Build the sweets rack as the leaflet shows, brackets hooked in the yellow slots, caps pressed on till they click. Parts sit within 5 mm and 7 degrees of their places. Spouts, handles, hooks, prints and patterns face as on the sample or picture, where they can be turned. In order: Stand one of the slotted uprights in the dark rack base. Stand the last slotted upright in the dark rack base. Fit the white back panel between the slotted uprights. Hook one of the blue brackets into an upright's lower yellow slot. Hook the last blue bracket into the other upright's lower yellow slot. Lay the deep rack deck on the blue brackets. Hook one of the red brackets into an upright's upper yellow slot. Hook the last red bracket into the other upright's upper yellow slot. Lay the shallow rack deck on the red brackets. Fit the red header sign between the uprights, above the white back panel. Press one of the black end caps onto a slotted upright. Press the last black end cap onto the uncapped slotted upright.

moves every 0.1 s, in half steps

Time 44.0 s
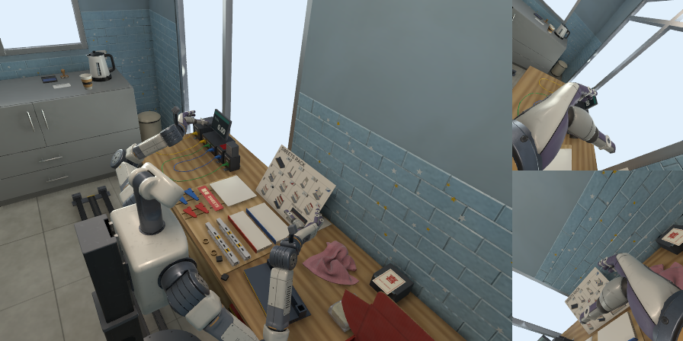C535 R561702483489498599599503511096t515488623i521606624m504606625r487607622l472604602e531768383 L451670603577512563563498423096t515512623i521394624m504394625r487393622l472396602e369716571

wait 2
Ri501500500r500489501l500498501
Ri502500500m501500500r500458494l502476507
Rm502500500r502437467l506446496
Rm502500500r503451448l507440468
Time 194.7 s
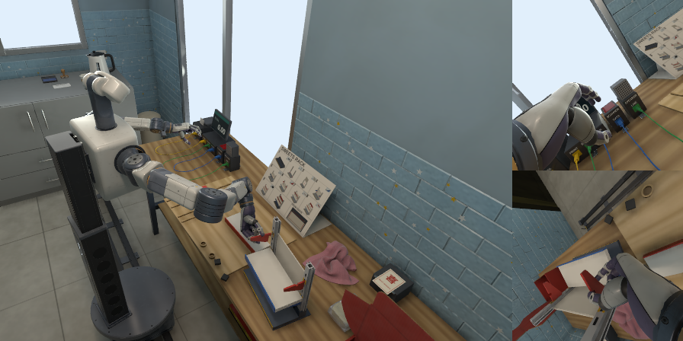C535 R523739486565514425463592485014t515526624i515565625m507546563r490543556l478542551e479678460 L430743680560579511424561475064t515493624i524414626m506413625r490460566l478461560e300714662

hold
R506498501498500502500
R510498500
R510498500498500502500
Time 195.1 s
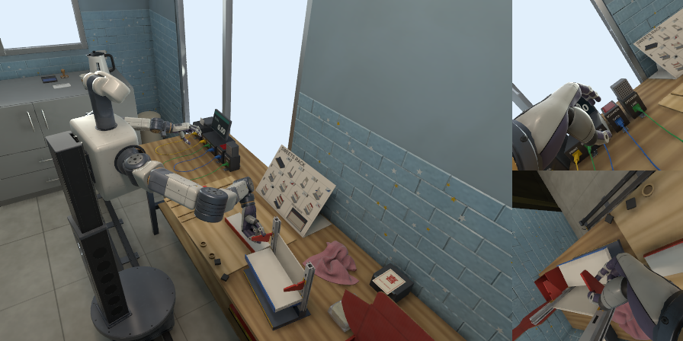C535 R525739486565514425462591484014t515526624i515565625m507546563r490543556l478542551e480678460 L430743680560579511424561475064t515493624i524414626m506413625r490460566l478461560e300714662

R509500502498500500500
R511500504
R511500506
R511500506
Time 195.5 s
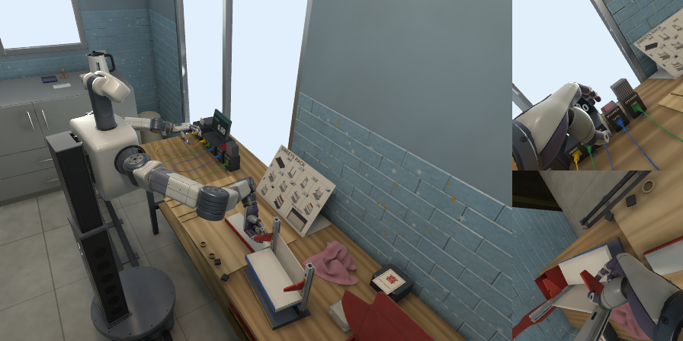C535 R527739487565513425462591483014t515526624i515565625m507546563r490543556l478542551e481677462 L430743680560579511424561475064t515493624i524414626m506413625r490460566l478461560e300714662

R511500506
R509500504
hold
hold
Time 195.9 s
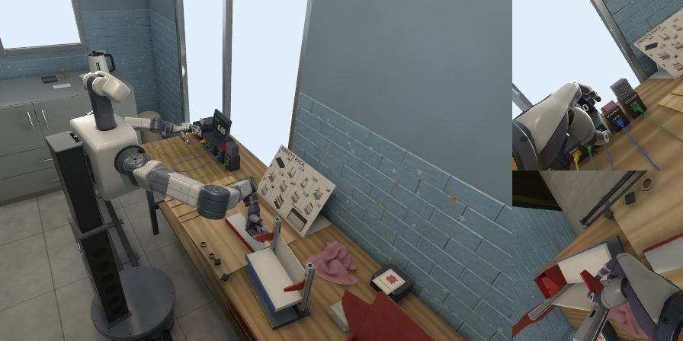C535 R528739488565513425462591483014t515526624i515565625m507546563r490543556l478542551e481677463 L430743680560579511424561475064t515493624i524414626m506413625r490460566l478461560e300714662

hold
R500502500
R500506500
R500510500498500502500
R500512500
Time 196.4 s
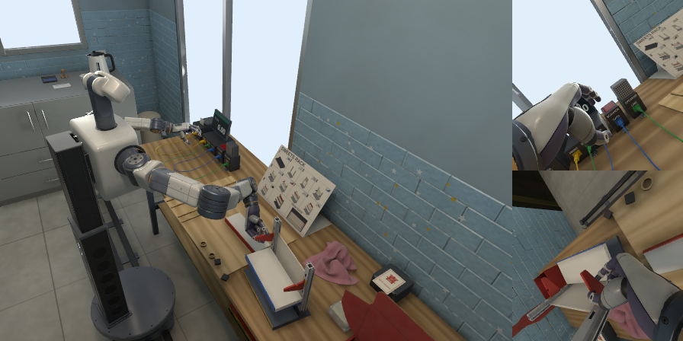C535 R528740488565513425462591483014t516526624i515565625m507546563r490543556l478542551e482677464 L430743680560579511424561475064t515493624i524414626m506413625r490460566l478461560e300714662

R500512500
R500512500500500502500t500515496
R500512500
hold
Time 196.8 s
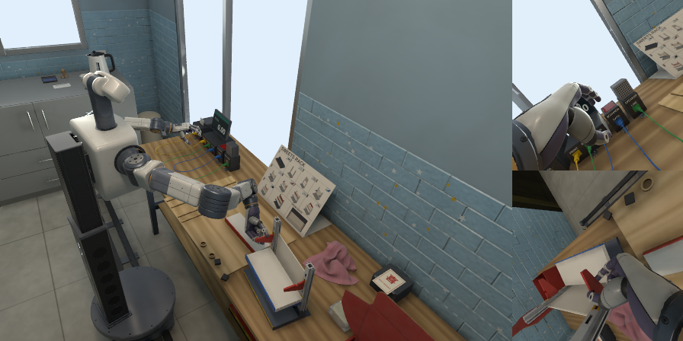C535 R528742488565514425461590483014t518526624i515565625m507546563r490543556l478542551e482678465 L429743680560579511424561475064t515493624i524414626m506413625r490460566l478461560e300714662

Rt497516496
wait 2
Rt497511497i502490497
Rt499503499i501497499
Rt500499500i500501500
Rt500497500i500504500
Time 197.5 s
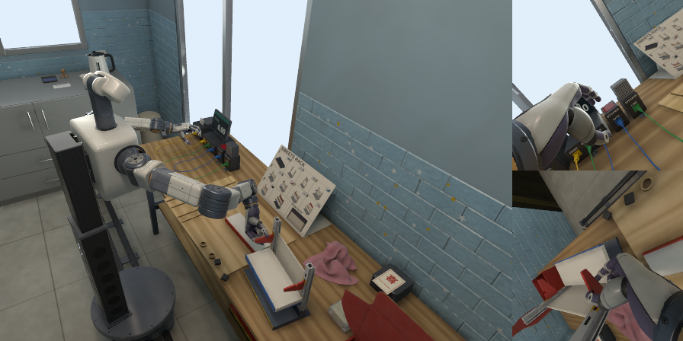C535 R528743488565514425461590483017t519524625i515566625m507546562r490543556l478542551e482678465 L430743680560579511424561475064t515493624i524414626m506413625r490460566l478461560e300714662

Rt499496500i500506500m500500501
Rt498483499i500518500m500499505r500499502l500500503
Rt497468498i500527500m500498507r500498506l501498505
Rt497467498i500531499m500498508r500499504l501498506
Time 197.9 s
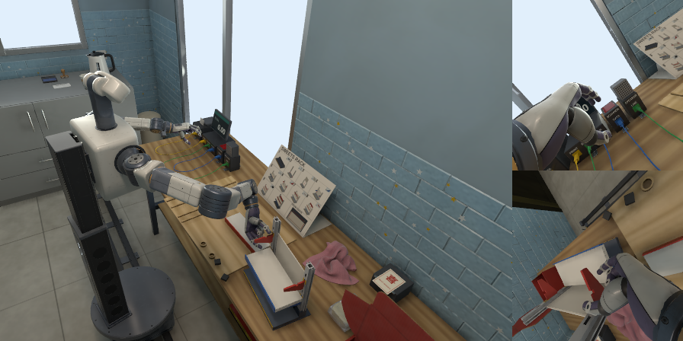C535 R528743488565514425461590483053t517499624i515590626m507544568r490541560l478541555e482678465 L430743680560579511424561475064t515493624i524414626m506413625r490460566l478461560e300714662

Rt498481498m500500506r500499506
Rt499495499m500500504r500499505
Rr500498503l500500502
Rr500500502
Rr500500501
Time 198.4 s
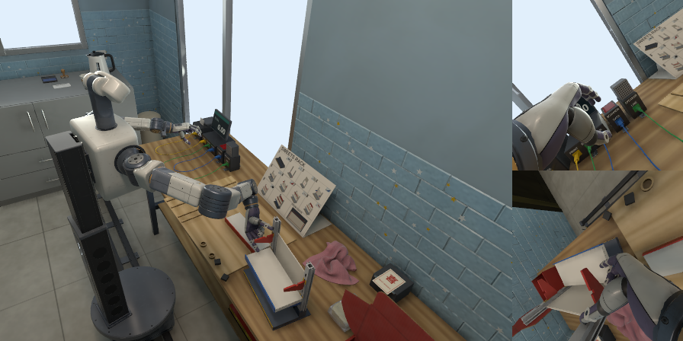C535 R528743488565514425461590483070t515488623i515605624m507543574r490540566l478540559e482678465 L430743680560579511424561475064t515493624i524414626m506413625r490460566l478461560e300714662

Rl501499501
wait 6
R497500505
R482496520
R463488530
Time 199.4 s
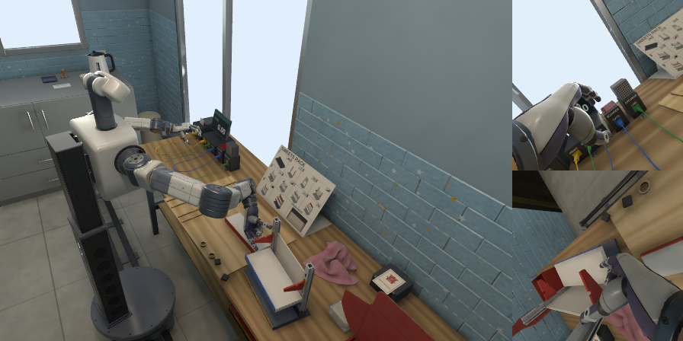C535 R526742490565514425461590483070t515488623i515605624m507543574r490540566l479539560e483678465 L430743680560579511424561475064t515493624i524414626m506413625r490460566l478461560e300714662

R440472515
R427466495504504499500
R442480498511514496500
R468502515521524492500
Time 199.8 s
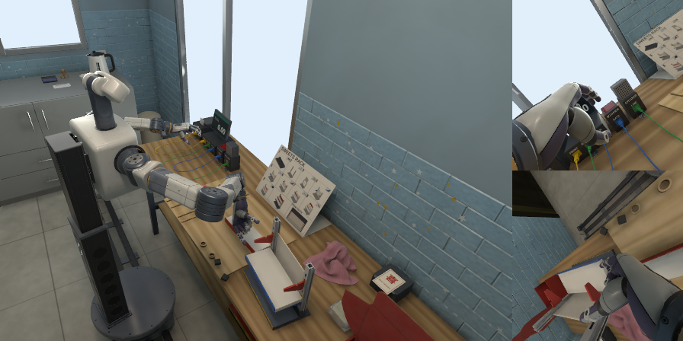C535 R513738491561517423462592490071t515488623i515605624m507543574r490540566l479539560e480678461 L429743680560579511424561476064t515493624i524414626m506413625r490460566l478461560e300714662

R491518533525530491500
R500524539525530491500
R500526539525530491500e513494524
R500524537527528490500e510494518
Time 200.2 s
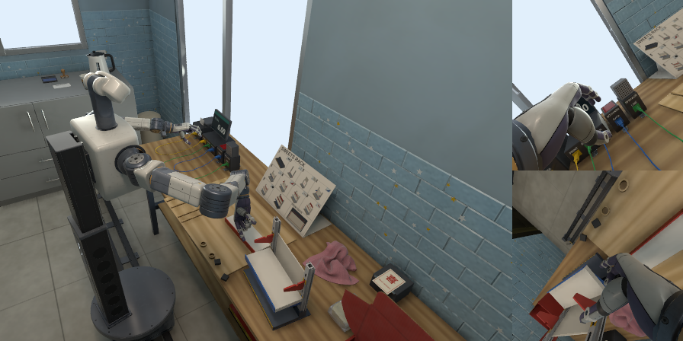C535 R512743498545527415468594514071t515488623i515605624m507543574r490540566l479539560e482677465 L430743680560579511424561475064t515493624i524414626m506413625r490460566l478461560e300714662

R501522535527528490500e506494511
R501522535527528492500
R501522535527528492500
R501522533527528490500
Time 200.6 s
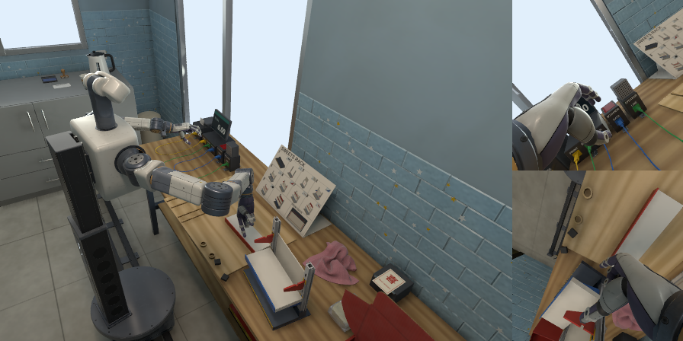C535 R512748505531541414479591536071t515488623i515605624m507543574r490540566l479539560e484677467 L430743680560579511424561475064t515493624i524414626m506413625r490460566l478461560e300714662

R500522531527528490500
R501520533527528490500
R502520530527528490500
R502520530527528490500
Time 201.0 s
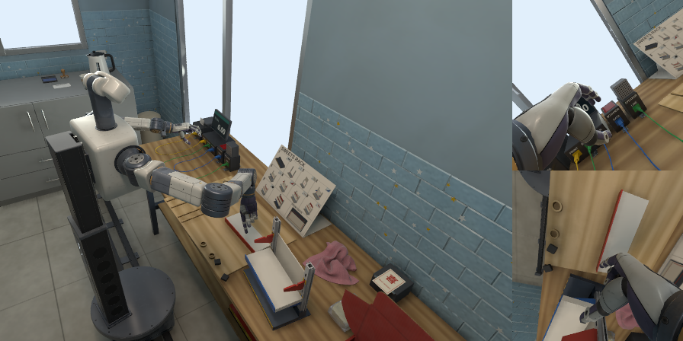C535 R512753512517555418494584555071t515488623i515605624m507543574r490540566l479539560e484678467 L430743680560579511424561475064t515493624i524414626m506413625r490460566l478461560e300714662

R500518529525528491500
R500516529525528491500
R500516529527528490500
R501516526527528490500
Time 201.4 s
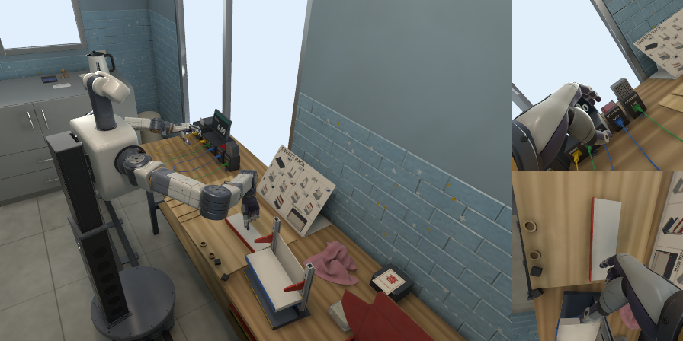C535 R511757518506568427512572568071t515488623i515605624m507543574r490540566l479539560e483679465 L430743680560579511424561475064t515493624i524414626m506413625r490460566l478461560e300714662

R501516526527528490500
R501514524527526490500
R499514525527526490500
R501514524527528490500
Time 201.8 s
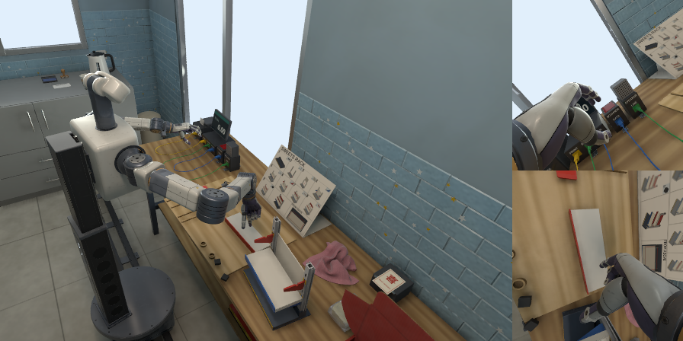C535 R511760524498580440530558576071t515488623i515605624m507543574r490540566l479539560e481680462 L430743680560579511424561475064t515493624i524414626m506413625r490460566l478461560e300714662

R501512524527528490500
R501512522527528490500
R499510523527528492500
R500510520527528490500
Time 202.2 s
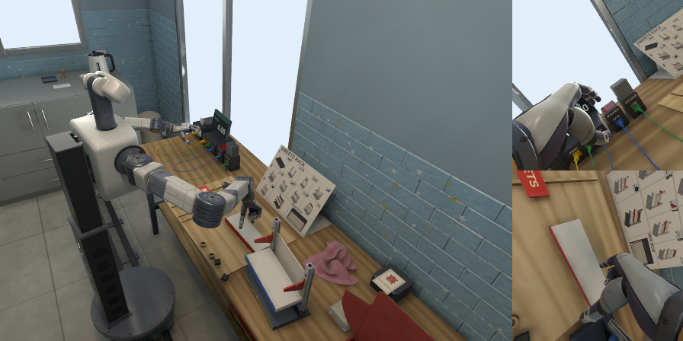C535 R511763529493590457549541577071t515488623i515605624m507543574r490540566l479539560e478681458 L430743680560579511424561475064t515493624i524414626m506413625r490460566l478461560e300714662

R500510520525528491500
R500510518527528490500
R500506520527526490500
R500506518527528490500
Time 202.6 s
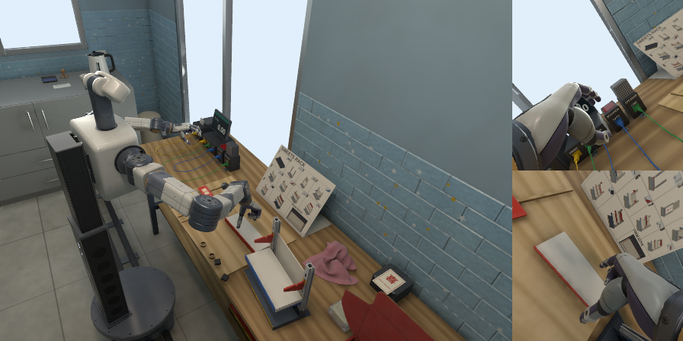C535 R511764534493597475566523572071t515488623i515605624m507543574r490540566l479539560e476682455 L430743680560579511424561475064t515493624i524414626m506413625r490460566l478461560e300714662

R501506516527528490500
R501508514525528491500
R499510515523526493500
R499518515521522493500
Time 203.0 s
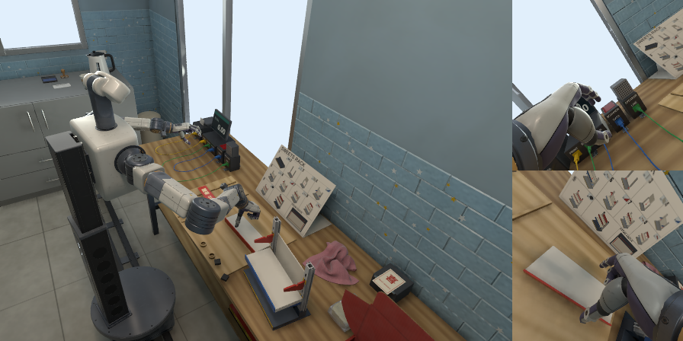C535 R511766538495600493579508561071t515488623i515605624m507543574r490540566l479539560e474683453 L430743680560579511424561475064t515493624i524414626m506413625r490460566l478461560e300714662

R500530508513512495500
R499538504506506499500
R500528500502502500500
hold
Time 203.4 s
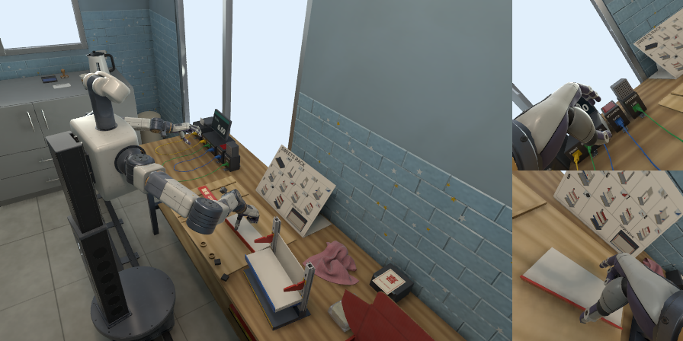C535 R512772539497600498582504558071t515488623i515605624m507543574r490540566l479539560e475684454 L430743680560579511424561475064t515493624i524414626m506413625r490460566l478461560e300714662

hold
hold
hold
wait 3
Ri501500500m499500502
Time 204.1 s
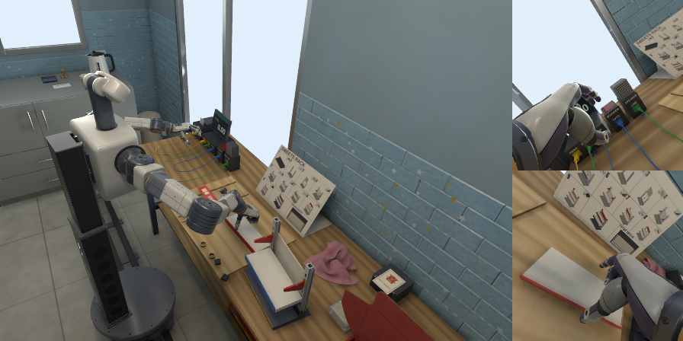C535 R511772539497600498582504558071t515488623i515605624m507543574r490540566l479539560e475684454 L430743680560579511424561475064t515493624i524414626m506413625r490460566l478461560e300714662

Ri503501500m499502516
Ri506501500m498518538
Ri507501500m500549546
Rm501557531
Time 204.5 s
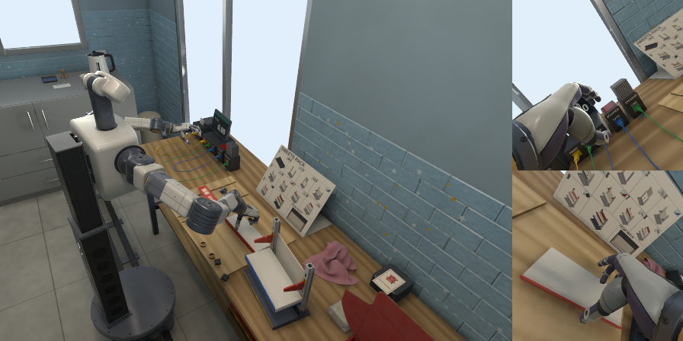C535 R512772539497600498582504558087t515488623i522606624m505576622r490540566l479539560e475684454 L430743680560579511424561475064t515493624i524414626m506413625r490460566l478461560e300714662

Rm502539510
Rm501519500
hold
Rm500504500
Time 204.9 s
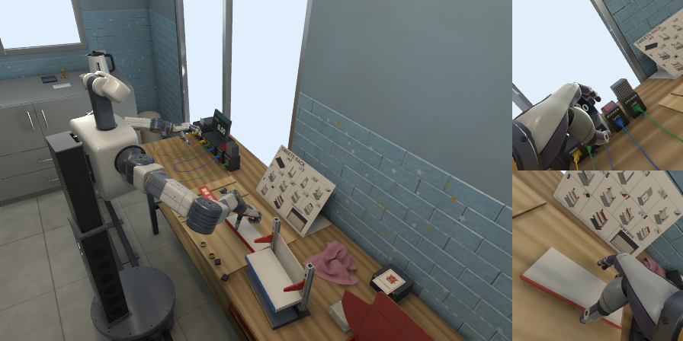C535 R512772539497600498582504558096t515488623i523606624m506606625r490540566l479539560e475684454 L430743680560579511424561475064t515493624i524414626m506413625r490460566l478461560e300714662

hold
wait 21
R500524500e511500512
R500548500
R500558500
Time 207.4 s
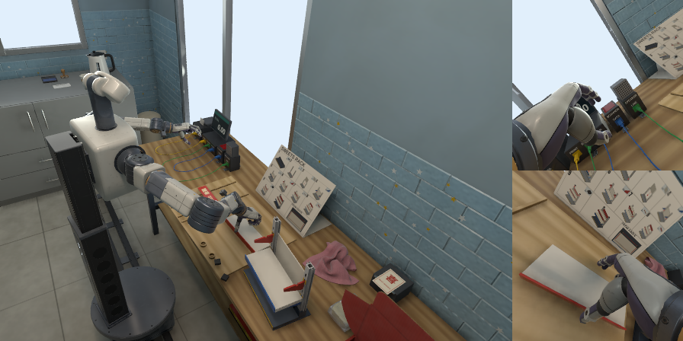C535 R511777539497600498582504558096t515488623i523606624m506606625r490540566l479539560e476685456 L429743680560579511424561475064t515493624i524414626m506413625r490460566l478461560e300714662

R500550500
R500530500
hold
hold
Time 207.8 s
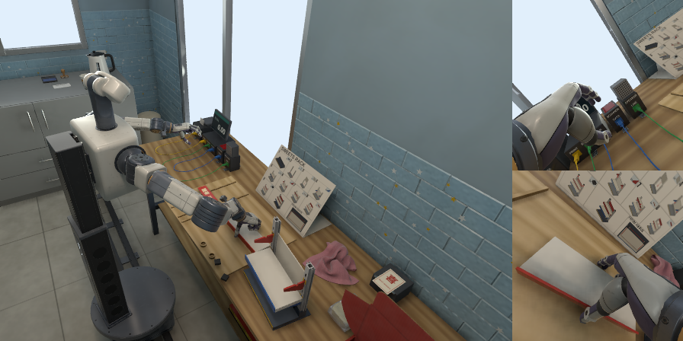C535 R512783539497600498582504558096t515488623i523606624m506606625r490540566l479539560e478687459 L430743680560579511424561475064t515493624i524414626m506413625r490460566l478461560e300714662

R500500500
hold
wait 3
Rt500510501i500490501m500494500
hold
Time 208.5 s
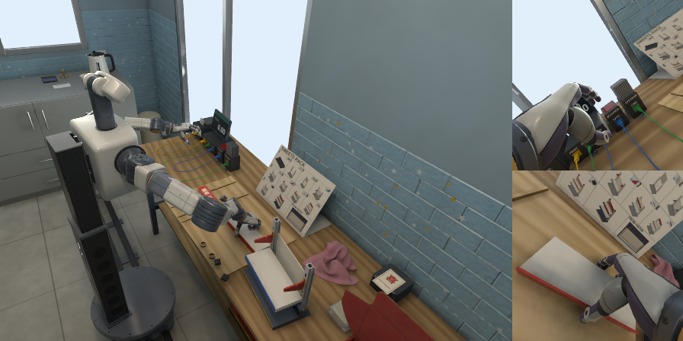C535 R511783539497600498582504558096t515491623i523603625m506605625r490540566l479539560e478687459 L430743680560579511424561475064t515493624i524414626m506413625r490460566l478461560e300714662

Rt500509501i500493501m500494500
Rt500501500m500494500
Rm500494500
Rt500503500i500498500m500499500
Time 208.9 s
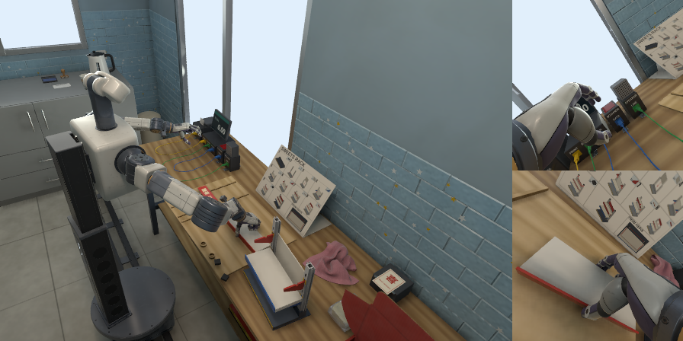C535 R512784539497600498582504558087t515495624i523597625m506597625r490540566l479539560e478687459 L430743680560579511424561475064t515493624i524414626m506413625r490460566l478461560e300714662

Rt500515502i500495501m500497501r500500499l500500499
Rt500524501i500490501m500492500r500500497l500500497
Rt501529500i499485502m500487500
Rm500486500r500500497l501500497
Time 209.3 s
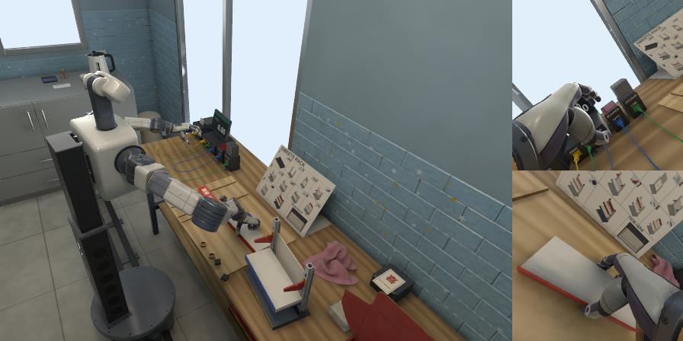C535 R511784539497600498582504558083t515499624i524598625m506598625r490540564l479539557e478687459 L430743680560579511424561475064t515493624i524414626m506413625r490460566l478461560e300714662

Ri499484502r500500497
Rr500500497l501501498
Rr500500497l500500498
hold
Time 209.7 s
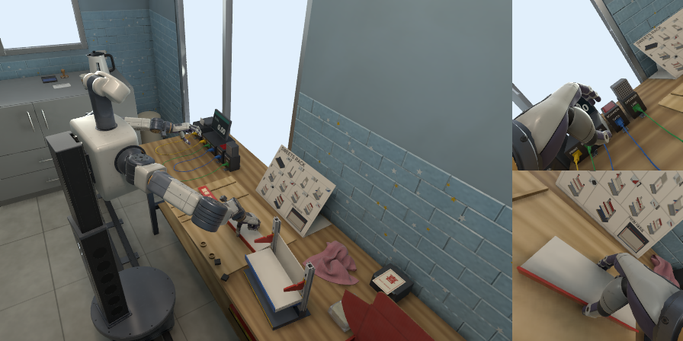C535 R512784539497600498582504558083t515500624i524598625m506597626r490540560l479540555e478687459 L430743680560579511424561475064t515493624i524414626m506413625r490460566l478461560e300714662

R500484500r500501497l500500498
R500460500
R495430497500502500500
R487408488498502500500r499501499l500501499
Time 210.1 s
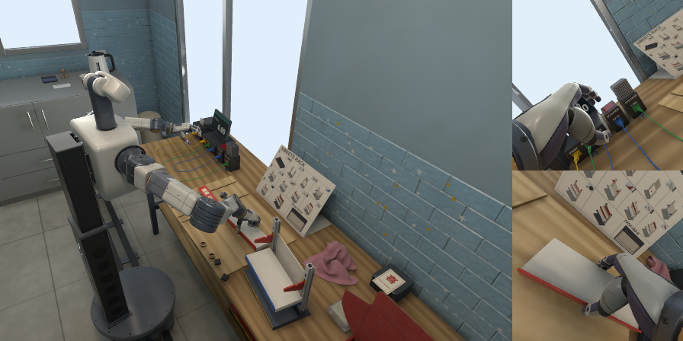C535 R511777538497600498582504557082t515500624i524598625m506597626r490541558l479540553e476685456 L430743680560579511424561475064t515493624i524414626m506413625r490460566l478461560e300714662

R479398478496504501500
R471398471496506501500
R466398464496506501500r500501499l500501499
R467398460498506500500
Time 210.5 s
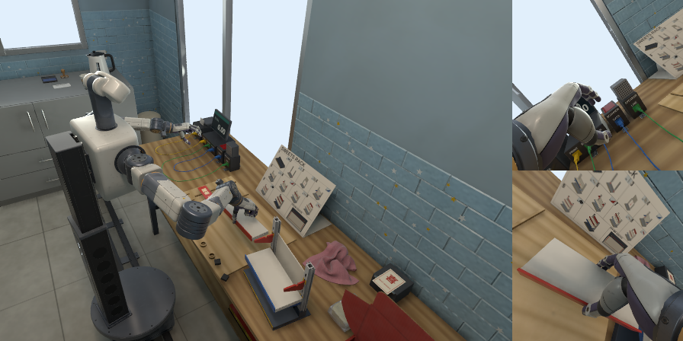C535 R506756533497600496584505554082t515500624i524598625m506597626r490541557l478541552e466682445 L430743680560579511424561475064t515493624i524414626m506413625r490460566l478461560e300714662

R470400455500506500500
R475402450502504500500e426512448
R483406438504504499500e417516448
R491416426506504499500e410520452
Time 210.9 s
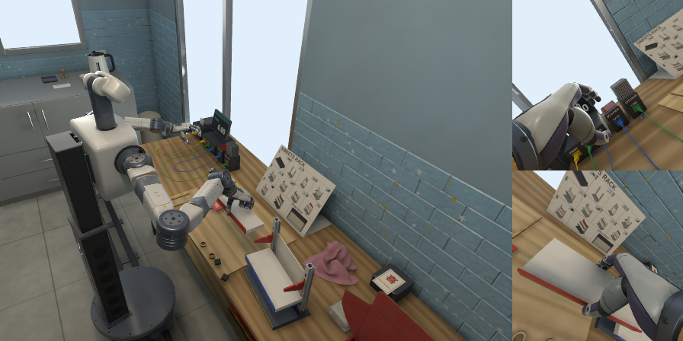C535 R501736523497600497586504551082t515500624i524598625m506597626r490542556l478541551e451683434 L430743680560579511424561475064t515493624i524414626m506413625r490460566l478461560e300714662

R504432413506504499500e407520456
R519446406506502499500
R532462401506502499500
R542476399504504499500
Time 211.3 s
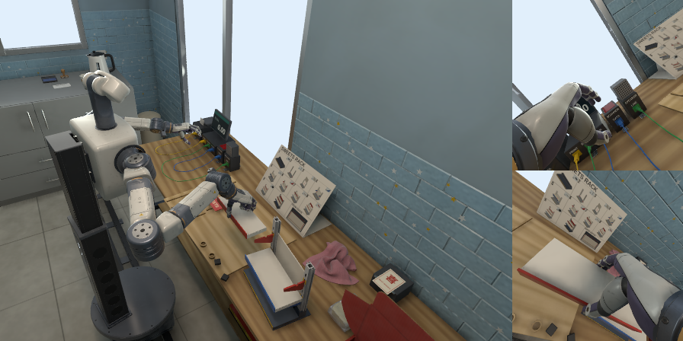C535 R504725505498600502587501550082t515500624i524598625m506597626r490542556l478541551e433687426 L430743680560579511424561475064t515493624i524414626m506413625r490460566l478461560e300714662

R549488396502504502500e457514489
R554498399502504502500e474514495
R557504400500506502500e489506498
R559508402498506502500e500504500
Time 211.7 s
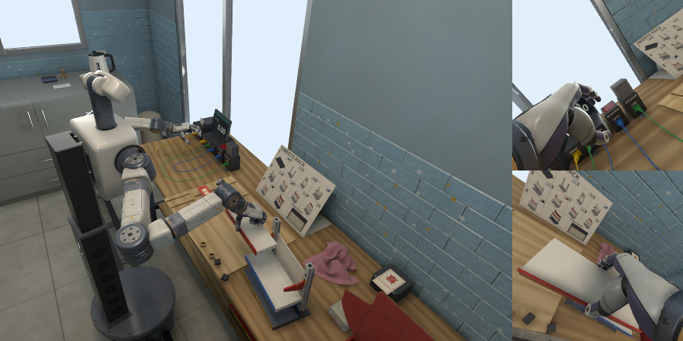C535 R514724484497600504588501547082t515500624i524598625m506597626r490542556l478541551e427689425 L430743680560579511424561475064t515493624i524414626m506413625r490460566l478461560e300714662

R559512404496506503500
R560514408498506500500
R560516416498504500500
R562518428498504500500
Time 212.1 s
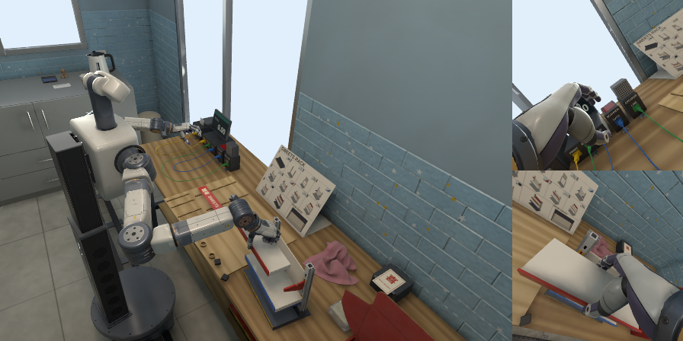C535 R526726465496600503590502543082t515500624i524598625m506597626r490542556l478541551e430688426 L430743680560579511424561475064t515493624i524414626m506413625r490460566l478461560e300714662

R559518451e544502513
R551518469498502500500
R534510485
R515504495
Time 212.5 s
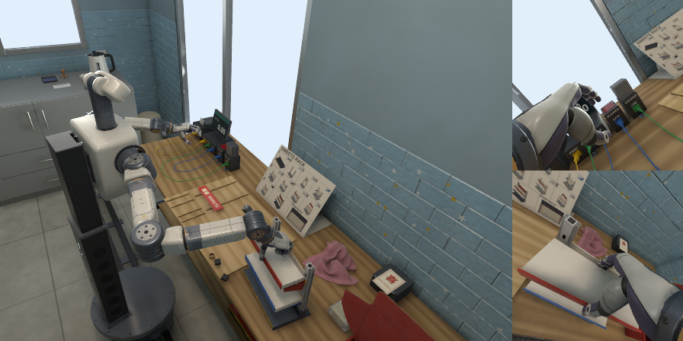C535 R536730457495600502590504542082t515500624i524598625m506597626r490542556l478541551e438688428 L430743680560579511424561475064t515493624i524414626m506413625r490460566l478461560e300714662

hold
hold
hold
R502510502502502500500
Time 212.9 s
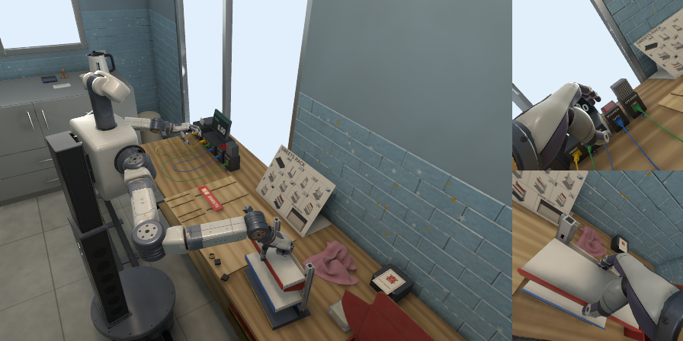C535 R536730457496600502591503542082t515500624i524598625m506597626r490542556l478541551e438688428 L430743680560579511424561475064t515493624i524414626m506413625r490460566l478461560e300714662

R502520502504502499500
R500522502506502499500t503527499i499483501r500501499
R500518500
R500516500502500498500
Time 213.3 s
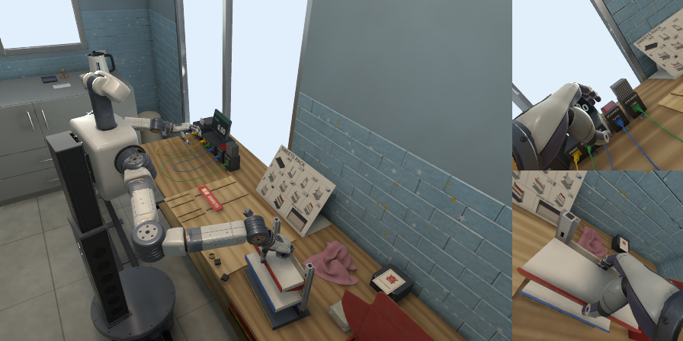C535 R537734457496600505591502541082t516499624i524597625m506596626r490543556l478541551e437689428 L430743680560579511424561475064t515493624i524414626m506413625r490460566l478461560e300714662

R500514500
hold
R498502500
hold
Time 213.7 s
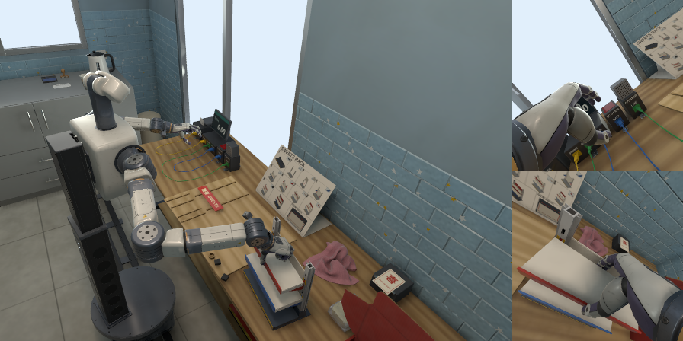C535 R537736457497600505591501542082t516499624i524597625m506596626r490543556l478541551e437689428 L430743680560579511424561475064t515493624i524414626m506413625r490460566l478461560e300714662

Rt500527500
hold
R500500500t500514501i500492501m500494500
Rt501500500i500501500m500500501
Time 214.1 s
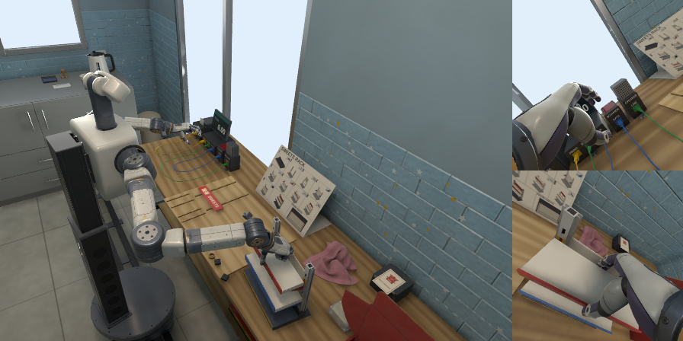C535 R537736457497600505591501541083t515498624i524597625m506596626r490543556l478541551e437689428 L430743680560579511424561475064t515493624i524414626m506413625r490460566l478461560e300714662

Rt501498500i500503500m500502500
Rt501497500i500504500m500504500
Rt501493500i500505500m500506500r500499502l500499501
Rt500495500i500501500m500504499r500498506l501497503
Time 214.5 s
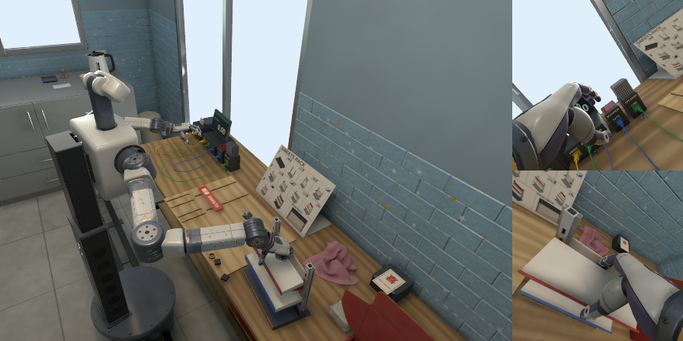C535 R537736457497600505591501541095t516491624i524604625m506601626r490542557l478541552e437689428 L430743680560579511424561475064t515493624i524414626m506413625r490460566l478461560e300714662

Rt499498500m500503499r500499504l501498505
Rt499501501m500503499r500499503
Rr500499505l500500502
Rl500500502
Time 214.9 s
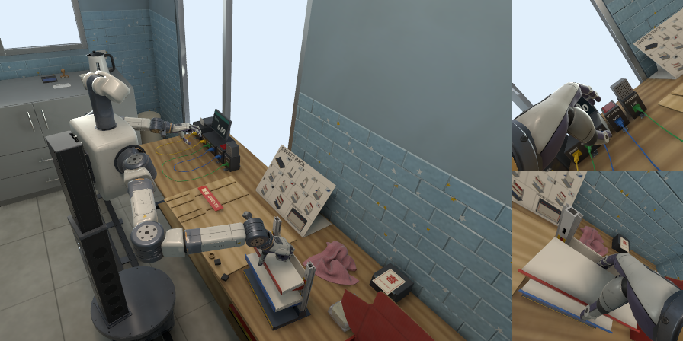C535 R537736457497600505591501541095t515492624i524602625m506602625r490540563l478539556e437689428 L430743680560579511424561475064t515493624i524414626m506413625r490460566l478461560e300714662

R500498500501500496500r500500504
R496496499504500489500l501500502
R493492497508500480500
R491490496511500473500l500500502
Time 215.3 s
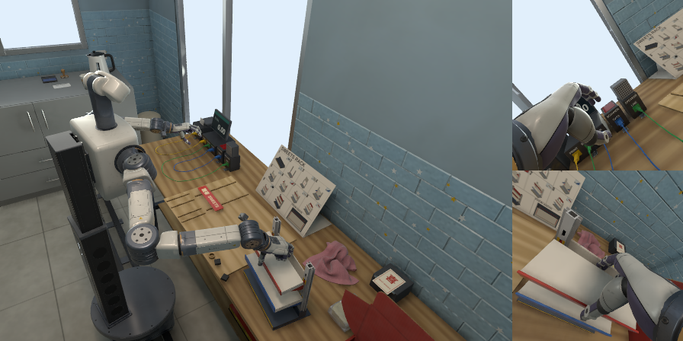C535 R536735457507599508591490541095t515492624i524602625m507604625r490540566l479539558e433691427 L430743680560579511424561475064t515493624i524414626m506413625r490460566l478461560e300714662

R489490494512502469500m500498500
R487490497510502469500
R489490496510500469500
R491490496512500469500e452554504
